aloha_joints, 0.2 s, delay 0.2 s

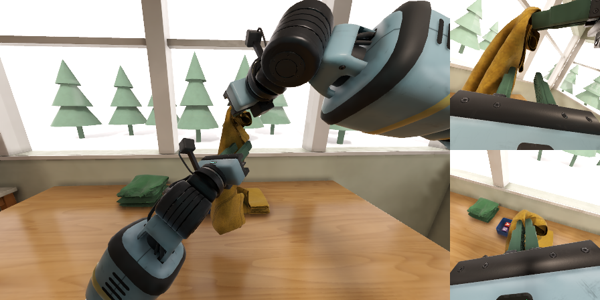R joints 152 25 -78 90 63 -74 37, 634 -57 470, 90 23 -38, 36 -88 31, 4. L joints 89 3 -40 106 1 -41 51, 618 -65 377, 76 -56 32, -64 -73 25, 36. Torso joints 322. Base. Head -3 15. Camera 234 -5 472, 96 -5 -26, -5 -100 0
[1.559, 0.052, -0.697, 1.849, 0.014, -0.721, 0.885, 0.32, 2.658, 0.436, -1.354, 1.577, 1.091, -1.283, 0.640, 0.04, 0.322, 0.000, 0.000, 0.000, -0.051, 0.261]

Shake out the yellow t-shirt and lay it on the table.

[1.593, 0.034, -0.705, 1.779, 0.011, -0.689, 0.897, 0.32, 2.657, 0.437, -1.354, 1.579, 1.090, -1.283, 0.641, 0.05, 0.322, 0.000, 0.000, 0.000, -0.051, 0.262]
